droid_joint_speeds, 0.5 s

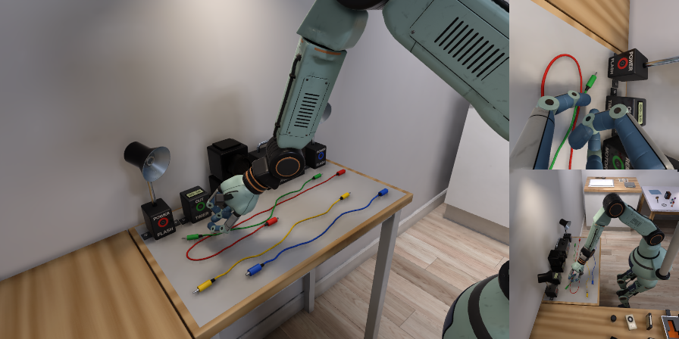R joints -13 38 115 -47 -31 77, 536 234 51, 51 52 -68, 86 -35 37, 22, tips 0 -14 141, -18 -10 95, -20 12 146. Torso joints 279. Base. Camera -32 488 494, 73 -51 -46, -60 -80 -6

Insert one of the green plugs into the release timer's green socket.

[-0.12, 0.18, -0.24, 0.05, 0.09, 0.06, 0.85, 0.000, 0.000, 0.000, 0.000, 0.000, 0.000, 0.000, 0.000, 0.000, 0.000, 0.000, 0.000, 0.000]
